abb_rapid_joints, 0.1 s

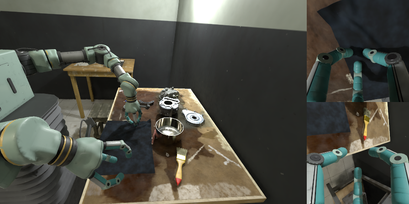R joints 74 60 -66 128 83 -81 126, 533 -208 192, 63 31 -71, 70 -62 35, 50, tips 0 -33 146, 28 17 147, -29 16 146. L joints 95 34 -117 91 -109 71 -40, 558 195 17, 11 -5 -99, 21 -97 7, 24, tips 0 20 146, 18 -10 147, -17 -10 146. Torso joints 273. Camera 593 -472 556, 9 86 -51, 100 -7 5
T_ROB_R: MoveAbsJ [73.5,59.5,-65.9,128.0,82.9,-81.2,126.2], vmax, fine, tool0;
T_ROB_R: g_MoveTo 49.6;
T_ROB_R: Set_thumb [0.0,-32.7,146.3];
T_ROB_R: Set_index [28.3,16.6,146.8];
T_ROB_R: Set_middle [-28.6,16.3,146.3];
T_ROB_L: MoveAbsJ [95.5,34.1,-116.9,91.1,-109.1,70.7,-40.3], vmax, fine, tool0;
T_ROB_L: g_MoveTo 24.4;
T_ROB_L: Set_thumb [0.0,20.5,146.4];
T_ROB_L: Set_index [17.5,-9.9,146.7];
T_ROB_L: Set_middle [-17.2,-10.1,146.1];
Set_torso [273.0];

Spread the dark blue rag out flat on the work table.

T_ROB_R: MoveAbsJ [73.5,59.4,-65.9,127.9,82.9,-81.1,126.1], vmax, fine, tool0;
T_ROB_R: g_MoveTo 49.7;
T_ROB_R: Set_thumb [0.0,-32.8,146.3];
T_ROB_R: Set_index [28.2,16.8,146.7];
T_ROB_R: Set_middle [-28.2,16.0,146.3];
T_ROB_L: MoveAbsJ [94.8,34.5,-117.0,90.8,-109.4,70.1,-40.5], vmax, fine, tool0;
T_ROB_L: g_MoveTo 24.8;
T_ROB_L: Set_thumb [0.0,20.1,146.6];
T_ROB_L: Set_index [17.5,-9.9,146.9];
T_ROB_L: Set_middle [-17.5,-10.4,146.2];
